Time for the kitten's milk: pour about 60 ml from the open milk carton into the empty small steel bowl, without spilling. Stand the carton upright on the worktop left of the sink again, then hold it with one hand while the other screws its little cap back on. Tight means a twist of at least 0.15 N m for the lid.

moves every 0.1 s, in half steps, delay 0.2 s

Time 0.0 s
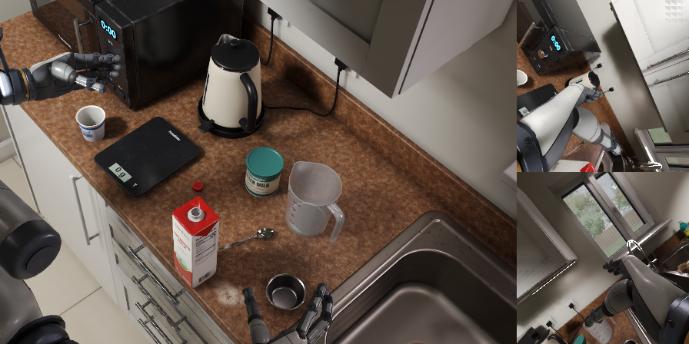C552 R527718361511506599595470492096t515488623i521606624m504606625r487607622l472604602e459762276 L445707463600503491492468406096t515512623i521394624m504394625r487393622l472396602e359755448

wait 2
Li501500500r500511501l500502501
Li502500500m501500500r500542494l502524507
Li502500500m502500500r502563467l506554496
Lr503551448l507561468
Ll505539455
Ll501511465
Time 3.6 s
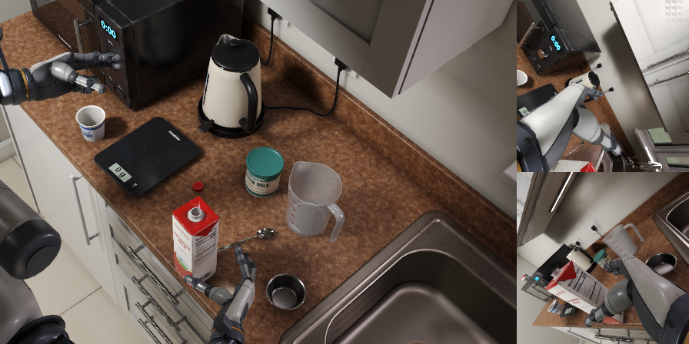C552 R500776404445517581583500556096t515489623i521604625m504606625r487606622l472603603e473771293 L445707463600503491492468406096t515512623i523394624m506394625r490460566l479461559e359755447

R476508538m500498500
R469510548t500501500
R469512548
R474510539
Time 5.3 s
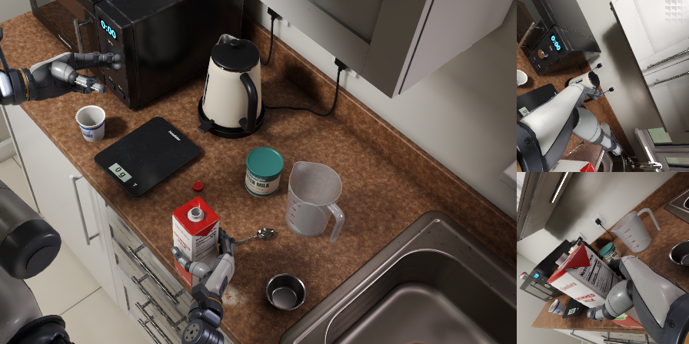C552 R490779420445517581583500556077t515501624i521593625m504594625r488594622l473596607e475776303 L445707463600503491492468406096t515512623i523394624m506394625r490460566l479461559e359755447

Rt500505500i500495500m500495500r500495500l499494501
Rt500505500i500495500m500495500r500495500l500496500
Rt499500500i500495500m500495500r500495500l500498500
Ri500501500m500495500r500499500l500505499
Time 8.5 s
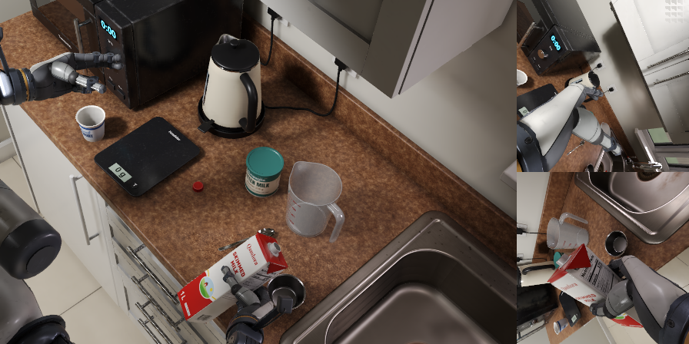C552 R514776397459517590563577514061t514510625i521585625m504586625r487587622l473587610e481768295 L446707463600503491492468406096t515512623i523394624m506394625r490460566l479461559e359755447

R511510490492506513500
R505504495495502507500
hold
hold
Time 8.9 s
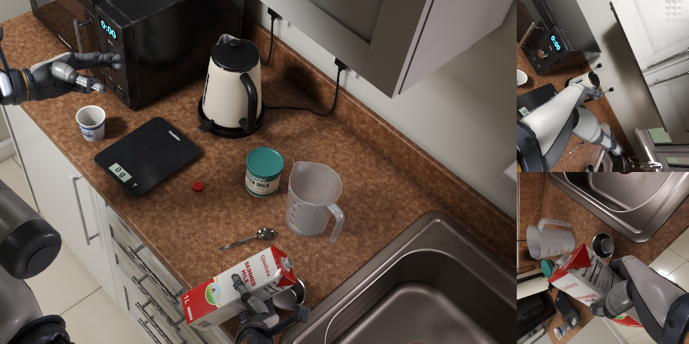C552 R517779394461519590555583506061t514510625i521586625m504587625r487587622l473587610e483767295 L445707463600503491492468406096t515512623i523394624m506394625r490460566l479461559e359755447

R498500500498500502500
R498500500499500504500 L500506502502502502500
R498500500499500506500 L501516504507506505500
R498504500497500509500 L503530506511510508500
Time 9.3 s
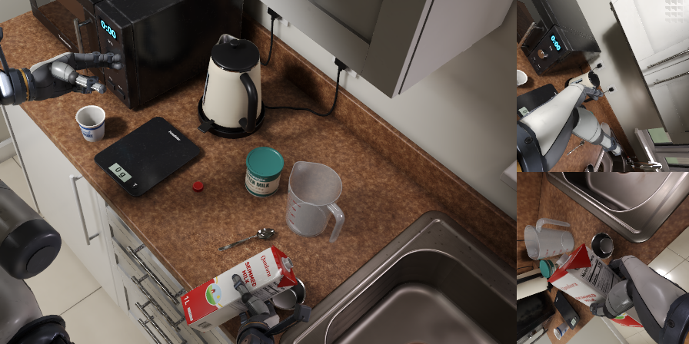C552 R516779394461519590554584506061t514510625i521586625m504587625r487587622l473587610e483767295 L446708463599503490492468405096t515512623i523394624m506394625r490460566l479461559e358755447

R498508500496498513500 L505544507516514514500
R498510500495498517500 L506556511521518517500
R496512501495498519500t505522497i500487499r500496500 L506562511523520516500
R496514499493498521500 L508564511523522518500
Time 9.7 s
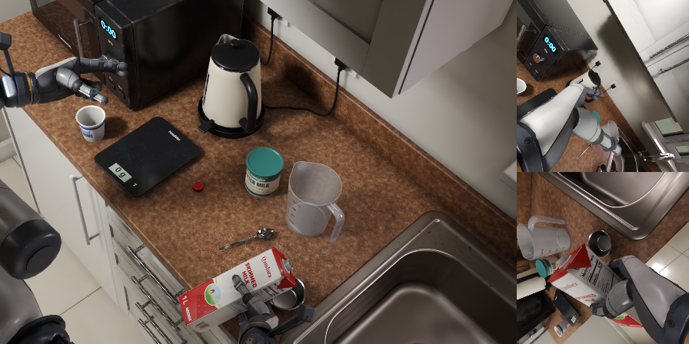C552 R516780395459518589547588504061t515510625i521586625m504587625r487587622l473587610e484766297 L447717465597514481484479404096t515512623i523394624m506394625r490460566l479461559e356760442

R496514499493498521500 L508564513526522520500
R496518501493498521500 L508566513526522520500
R498518500493498521500 L510566511526520520500
R498518498493498521500 L510566509526520520500
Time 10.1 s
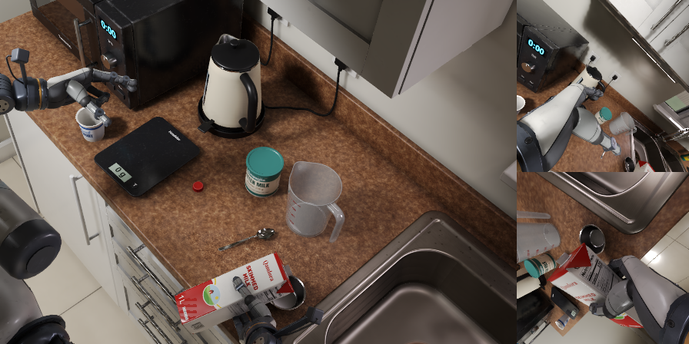C552 R515784394455515588533594500061t516510625i521586625m504587625r487588622l473587610e486767299 L448732467589532469469493405096t515512623i523394624m506394625r490460566l479461559e352763437

R496518499493498519500 L508562509523522518500
R496518499493500517500 L508558509521520517500
R498514500496500515500 L508548509519516515500
R500510500498500511500 L505532505514510512500
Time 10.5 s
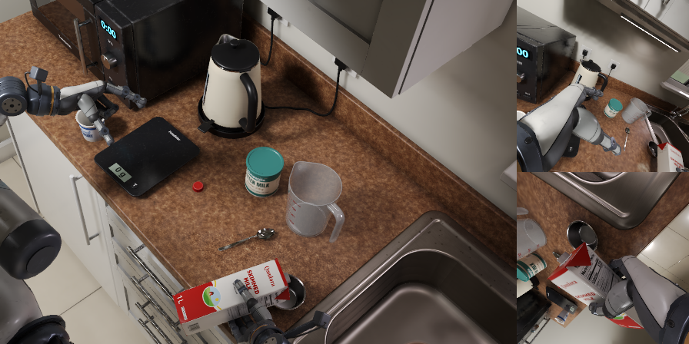C552 R514788394452513587519598496061t517510625i521586625m504587625r487587622l473587610e487767302 L450747468578550462455504411096t515512623i523394624m506394625r490460566l479461559e351762437

L502520502509506507500
R498500498498500502500t499524496i500485499m500491499r500497500 L500510500505504503500
L500504500
hold
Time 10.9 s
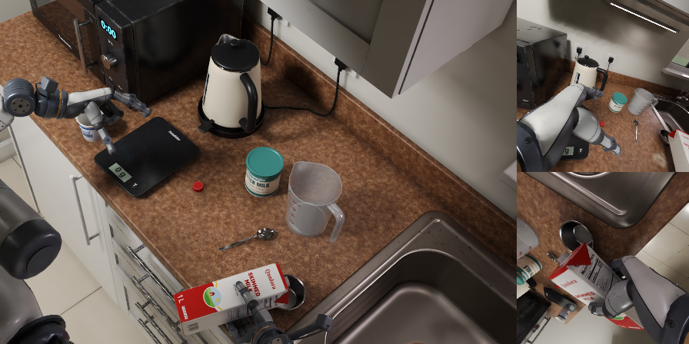C552 R514790394452512587514599495061t517511625i521586625m504587625r487587622l473588610e487767303 L450752469573557462449508414096t515512623i523394624m506394625r490460566l479461559e351761438

hold
hold
hold
hold
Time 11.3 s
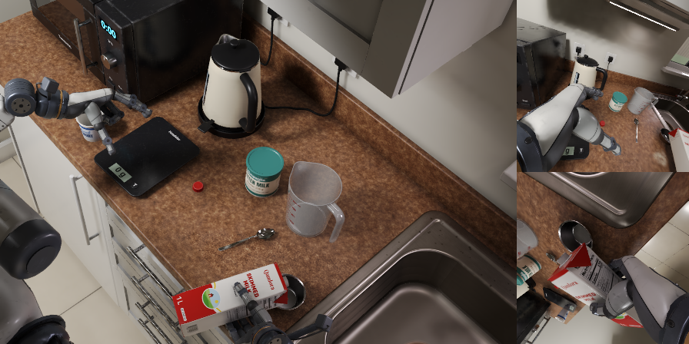C552 R514790394452512587514599494061t515511624i521586625m504587625r487588622l473588610e487767303 L450752469573557462449508414096t515512623i523394624m506394625r490460566l479461559e351761438

hold
hold
hold
hold
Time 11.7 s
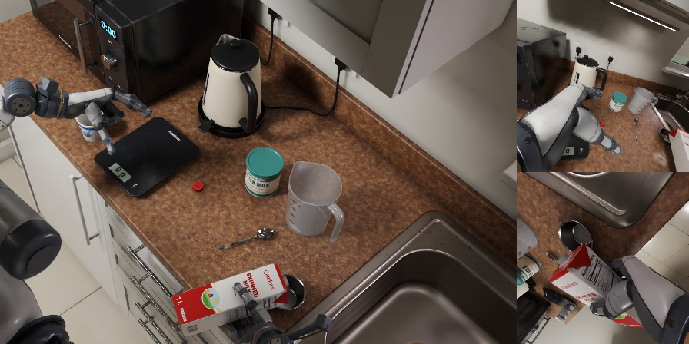C552 R514790394452512587514599494061t515511624i521586625m504587625r487588622l473588610e487767303 L450752469573557462449508414096t515512623i523394624m506394625r490460566l479461559e351761438

hold
hold
hold
hold
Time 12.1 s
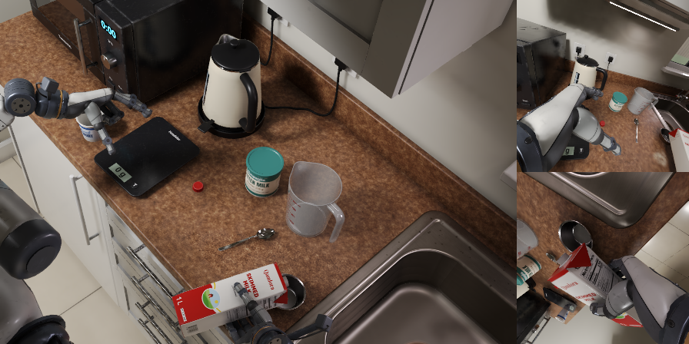C552 R514790394452512587514599494061t515511624i521586625m504587625r487588622l473588610e487767303 L450752469573557462449508414096t515512623i523394624m506394625r490460566l479461559e351761438

hold
hold
hold
R496500503499500506500
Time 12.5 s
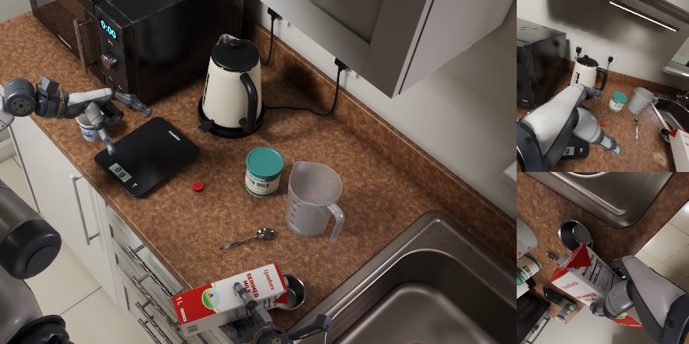C552 R514790394452512587514599494061t515511624i521586625m504587625r487588622l473588610e487767303 L450752469573557462449508414096t515512623i523394624m506394625r490460566l479461559e351761438

R495500505497502509500
R497500505497502507500
hold
hold
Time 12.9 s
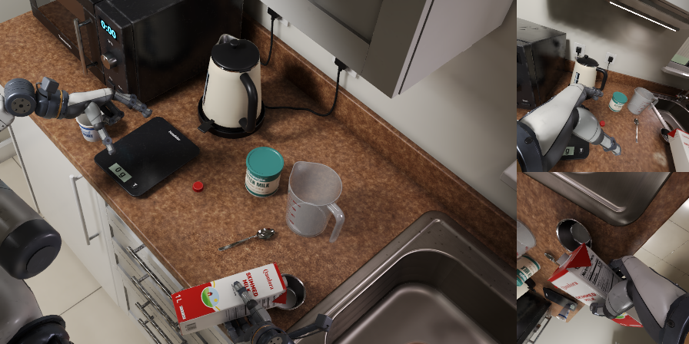C552 R513790395452511587510599493061t515511624i521586625m504587625r487588622l473588610e488768304 L450752469573557462449508414096t515512623i523394624m506394625r490460566l479461559e351761438

R500498498
hold
hold
R500500500499500504500
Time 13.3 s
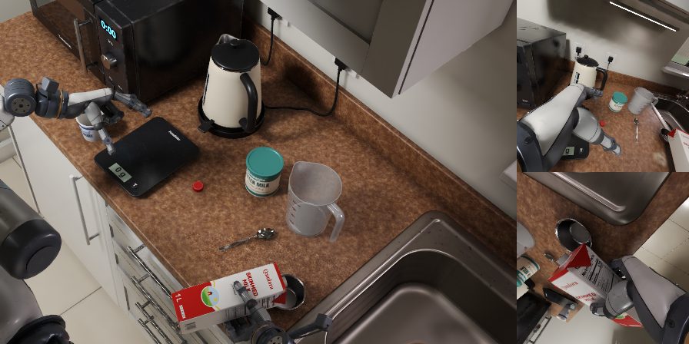C552 R513790395452511587510599493061t515511624i521586625m504587625r487588622l473588610e488768304 L450752469573557462449508414096t515512623i523394624m506394625r490460566l479461559e351761438

R500502500497500507500
R500500500499500506500
hold
hold
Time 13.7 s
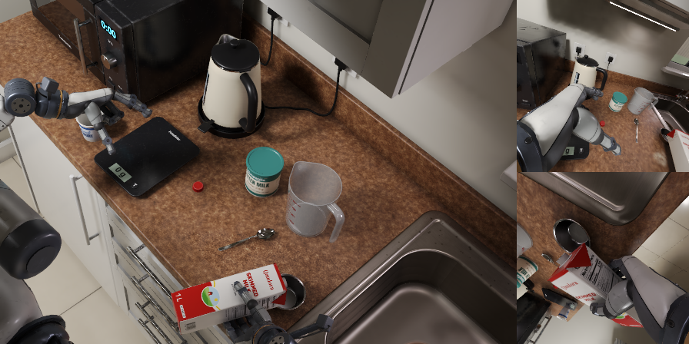C552 R513791395452510587507599492061t515511624i521586625m504587625r487588622l473588610e488768305 L450752469573557462449508414096t515512623i523394624m506394625r490460566l479461559e351761438

hold
hold
R500500500498500502500
R500500500497500505500
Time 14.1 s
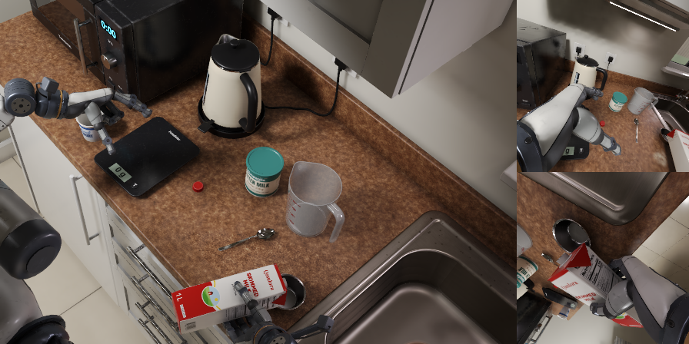C552 R513791395452510587506599492061t515511624i521586625m504587625r487588622l473588610e488768305 L450752469573557462449508414096t515512623i523394624m506394625r490460566l479461559e351761438

R500500500499500504500
hold
hold
hold
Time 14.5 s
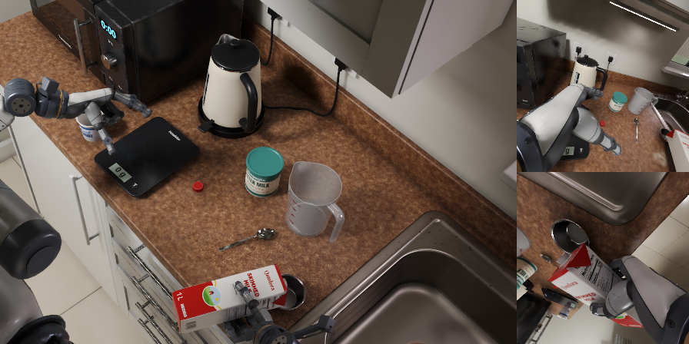C552 R514791395451510587504600491061t515511624i521586625m504587625r487588622l473588610e489767305 L450752469573557462449508414096t515512623i523394624m506394625r490460566l479461559e351761438

hold
hold
R500498500499500504500
hold
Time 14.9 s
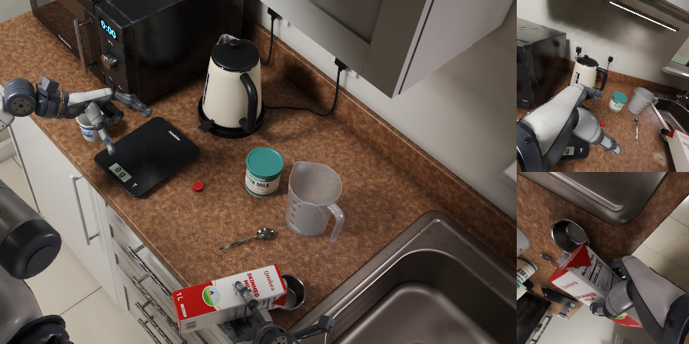C552 R514791395451510587504600491061t515511624i521586625m504587625r487588622l473588610e489767305 L450752469573557462449508414096t515512623i523394624m506394625r490460566l479461559e351761438

R500498500499500504500
R500500500
hold
hold
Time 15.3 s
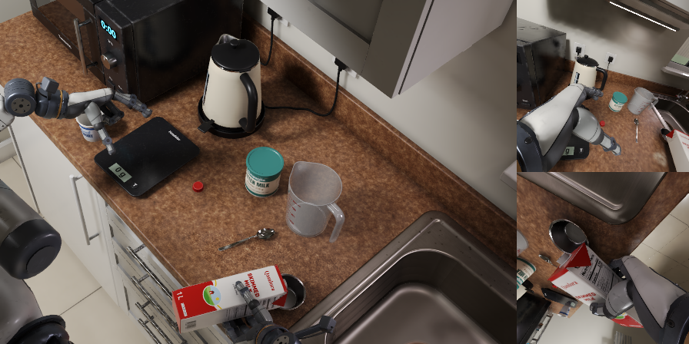C552 R514791395451509587501600490061t515511624i521586625m504587625r487588622l473588610e489767306 L450752469573557462449508414096t515512623i523394624m506394625r490460566l479461559e351761438

hold
hold
R500494500498500502500
R500492500499500506500
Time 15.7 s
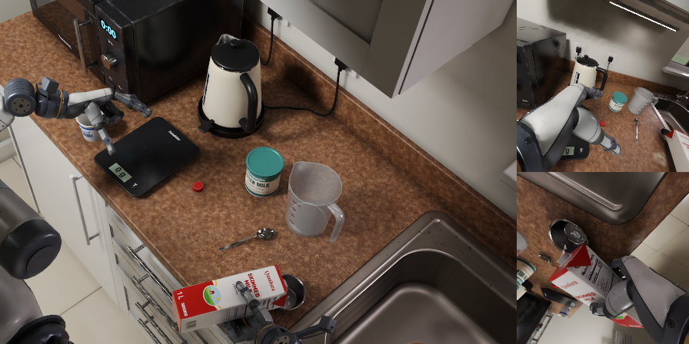C552 R514791395451509587501600490061t515511624i521586625m504587625r487588622l473588610e489767306 L450752469573557462449508414096t515512623i523394624m506394625r490460566l479461559e351761438

hold
hold
hold
hold
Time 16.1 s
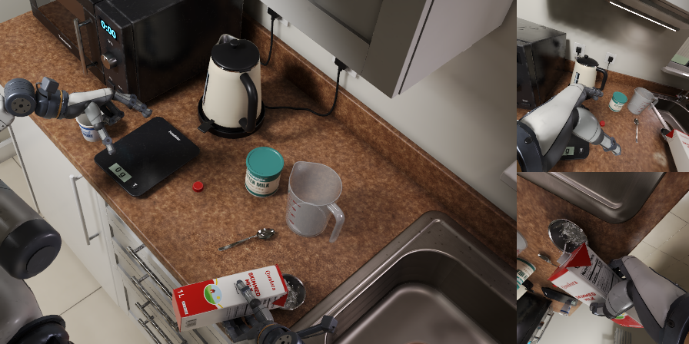C552 R514790395451508587499599490061t515511624i521586625m504587625r487588622l473588610e489767307 L450752469573557462449508414096t515512623i523394624m506394625r490460566l479461559e351761438

hold
R496496499498500502500
R494496499
R496496499498500502500
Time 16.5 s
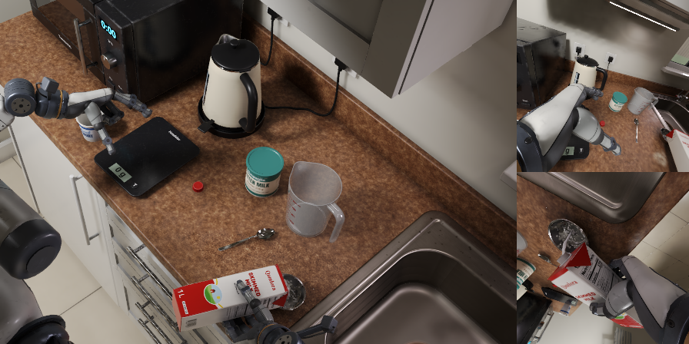C552 R513790395451508587498599489061t515511624i521587625m504587625r487588622l473588610e489767307 L450752469573557462449508414096t515512623i523394624m506394625r490460566l479461559e351761438

hold
hold
hold
hold
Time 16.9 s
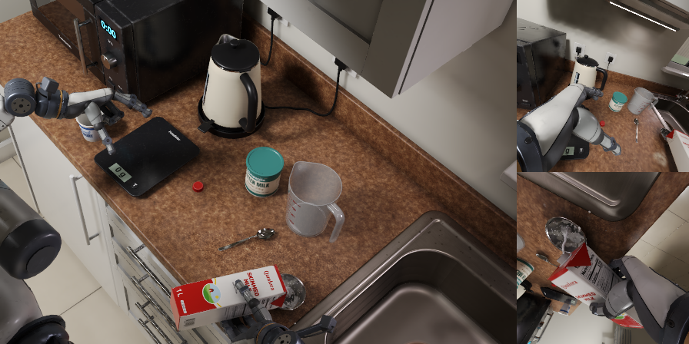C552 R513790395451509587497599489061t516511624i521587625m504587625r487588622l473588610e490767306 L450752469573557462449508414096t515512623i523394624m506394625r490460566l479461559e351761438

hold
hold
R500498500500500502500
hold
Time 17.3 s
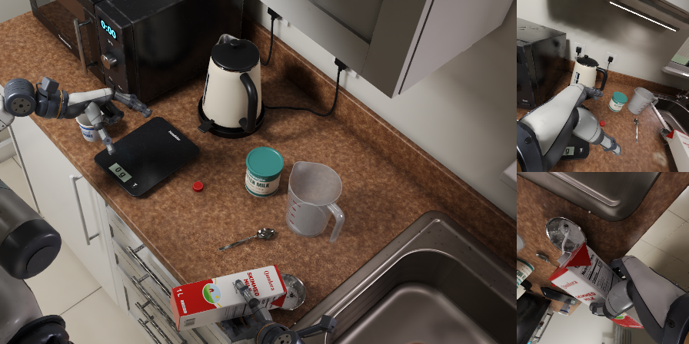C552 R513790395451509587497599489061t516511624i521587625m504587625r487588622l473588610e490767306 L450752469573557462449508414096t515512623i523394624m506394625r490460566l479461559e351761438

hold
hold
hold
hold
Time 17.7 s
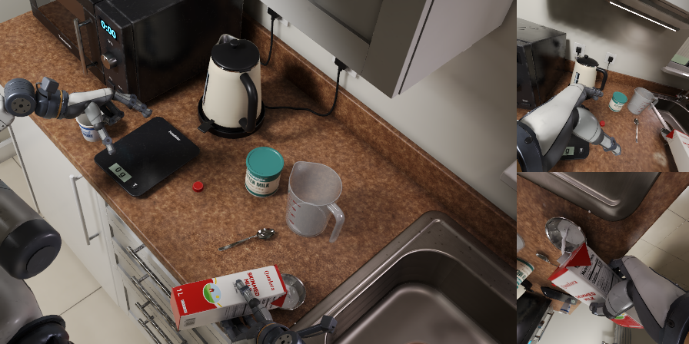C552 R513790395451508587496599489061t516511624i521587625m504587625r487588622l473588610e490767307 L450752469573557462449508414096t515512623i523394624m506394625r490460566l479461559e351761438

hold
R500498500
hold
hold
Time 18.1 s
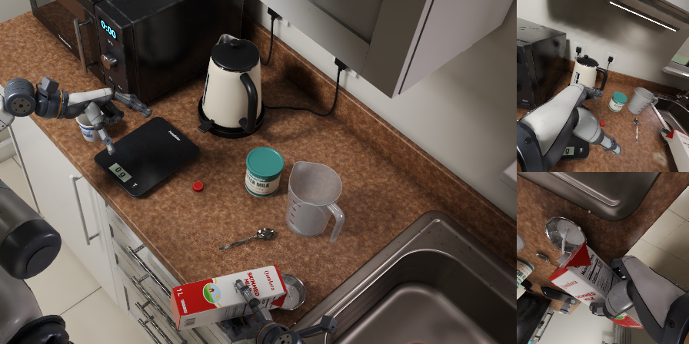C552 R513790395451508587496599489061t516511624i521587625m504587625r487588622l473588610e490767307 L450752469573557462449508414096t515512623i523394624m506394625r490460566l479461559e351761438

hold
hold
R500498500500500502500
hold
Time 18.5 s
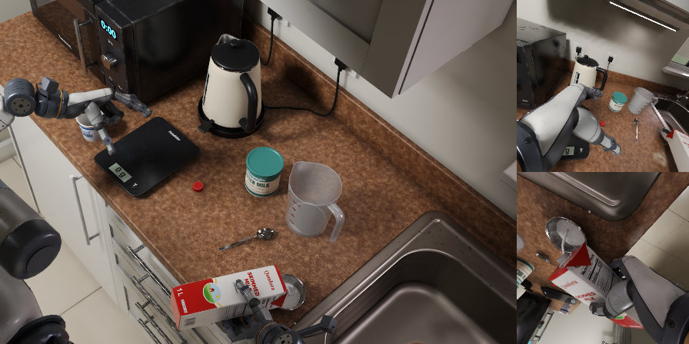C552 R513789395451508587496599489061t516511624i521587625m504587625r487588622l473588610e490767307 L450752469573557462449508414096t515512623i523394624m506394625r490460566l479461559e351761438

R500498500
hold
hold
hold
